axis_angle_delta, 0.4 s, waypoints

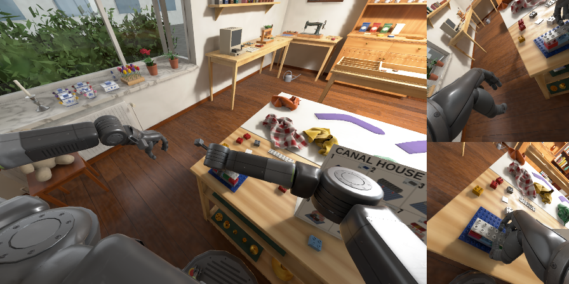R 439 149 59, -4 10 -99, 95 -31 -7, 16, tips 17 25 107, 18 67 107, 6 44 64, -10 42 57, -22 41 52. L 360 431 131, 0 0 -100, -100 9 0, 42, tips 15 -18 124, 24 -75 125, 7 -75 126, -10 -41 66, -21 -39 60. Base. Head 25 42. Camera 92 39 593, 64 31 -70, 42 -91 -2

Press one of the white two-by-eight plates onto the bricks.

right position: 0.1 -0.3 -0.1; rotation: 0.37 -0.67 -0.65 0.1; gripper: 1.1; thumb: 0.0 0.2 -0.1; index: 0.1 -0.4 -0.1; middle: 0.0 0.0 0.0; ring: 0.0 0.0 0.0; little: 0.1 0.0 0.0
left position: 0.0 0.0 0.0; thumb: 0.0 0.0 0.0; index: 0.0 -0.1 0.0; middle: 0.0 0.0 0.0; ring: 0.0 0.0 0.0; little: 0.0 0.0 0.0
base: 0.0 0.0 0.0
